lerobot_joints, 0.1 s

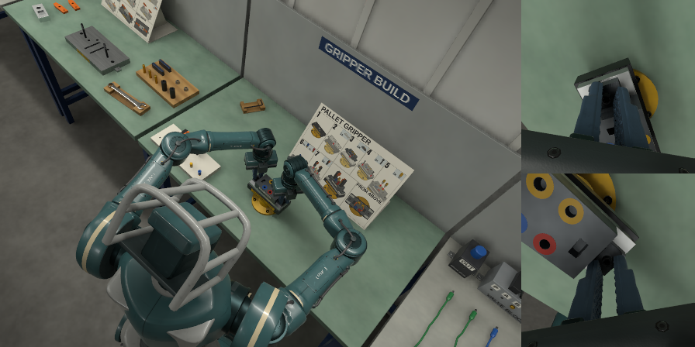R joints 90 25 -93 80 91 -87 18, 526 -104 109, 0 1 -100, 61 -80 -1, 13. L joints 98 3 -113 52 -70 78 83, 577 28 107, 0 1 -100, 61 -80 -1, 13. Torso joints 459. Base. Camera -185 -212 1253, 55 17 -82, 44 -89 11
{"right_j1.pos": 89.7, "right_j2.pos": 24.6, "right_j3.pos": -92.8, "right_j4.pos": 80.1, "right_j5.pos": 90.5, "right_j6.pos": -86.9, "right_j7.pos": 18.2, "right_grip.pos": 12, "left_j1.pos": 98.2, "left_j2.pos": 2.7, "left_j3.pos": -112.7, "left_j4.pos": 52.3, "left_j5.pos": -69.6, "left_j6.pos": 78.2, "left_j7.pos": 83.1, "left_grip.pos": 12, "t1.pos": 459.4, "forward.pos": 0.0, "left.pos": 0.0, "turn_left.pos": 0.0}

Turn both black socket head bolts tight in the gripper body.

{"right_j1.pos": 89.0, "right_j2.pos": 24.5, "right_j3.pos": -92.3, "right_j4.pos": 79.2, "right_j5.pos": 90.0, "right_j6.pos": -87.1, "right_j7.pos": -7.1, "right_grip.pos": 21, "left_j1.pos": 99.1, "left_j2.pos": 2.7, "left_j3.pos": -115.3, "left_j4.pos": 53.1, "left_j5.pos": -67.3, "left_j6.pos": 76.7, "left_j7.pos": 107.4, "left_grip.pos": 21, "t1.pos": 462.9, "forward.pos": 0.1, "left.pos": 0.0, "turn_left.pos": 0.0}
